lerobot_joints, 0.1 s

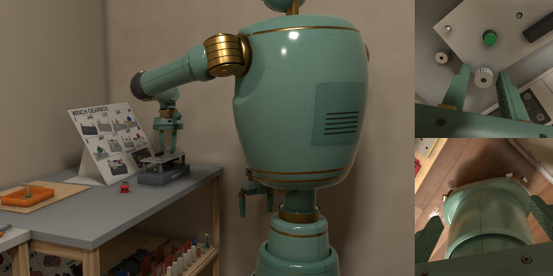R joints 4 2 -42 90 35 -107 76, 282 -39 683, 0 0 -100, 0 -100 0, 110. L joints 77 30 -83 74 105 -100 63, 553 195 902, 1 0 -100, 20 98 0, 34. Torso joints 363. Base. Camera -1004 871 1202, 87 -47 -15, -48 -88 0
{"right_j1.pos": 4.5, "right_j2.pos": 2.0, "right_j3.pos": -42.5, "right_j4.pos": 90.4, "right_j5.pos": 34.5, "right_j6.pos": -106.8, "right_j7.pos": 76.4, "right_grip.pos": 100, "left_j1.pos": 76.6, "left_j2.pos": 29.8, "left_j3.pos": -82.6, "left_j4.pos": 73.8, "left_j5.pos": 105.1, "left_j6.pos": -99.8, "left_j7.pos": 62.9, "left_grip.pos": 31, "t1.pos": 362.8, "forward.pos": 0.0, "left.pos": 0.0, "turn_left.pos": 0.0}

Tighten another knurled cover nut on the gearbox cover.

{"right_j1.pos": 4.5, "right_j2.pos": 1.9, "right_j3.pos": -42.5, "right_j4.pos": 90.4, "right_j5.pos": 34.5, "right_j6.pos": -106.8, "right_j7.pos": 76.4, "right_grip.pos": 100, "left_j1.pos": 77.8, "left_j2.pos": 30.0, "left_j3.pos": -84.8, "left_j4.pos": 73.4, "left_j5.pos": 106.3, "left_j6.pos": -98.1, "left_j7.pos": 91.5, "left_grip.pos": 31, "t1.pos": 362.8, "forward.pos": 0.0, "left.pos": -0.1, "turn_left.pos": 0.0}
